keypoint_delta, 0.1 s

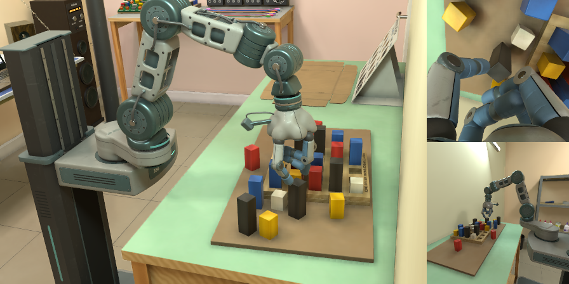R 155 558 1004, 10 99 -10, 72 0 70, 39, tips 0 -29 157, -16 0 128, 0 29 158, 22 0 96. Base. Camera 1536, -3 42 91, 100 7 0

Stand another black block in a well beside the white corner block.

R501517501504500502497500496t500500500i497500497m500500500r501500502 B500500500
